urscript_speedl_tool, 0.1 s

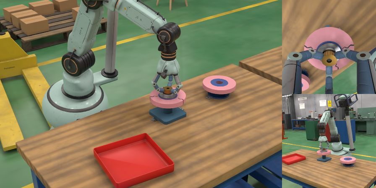R 94 821 1527, 0 100 1, -71 0 71, 33, tips 0 -24 132, 22 12 133, -20 12 132. Base. Camera 1786, -1 48 88, 100 2 0

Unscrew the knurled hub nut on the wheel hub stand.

speedl(in_tool([0.002, 0.000, -0.004, 0.01, 0.00, 1.36]), a=5)
rq_move(187)
set_thumb([0.000, -0.017, 0.002])
set_index([0.013, 0.009, 0.003])
set_middle([-0.010, 0.009, 0.002])
set_base([0.000, 0.000, 0.00])
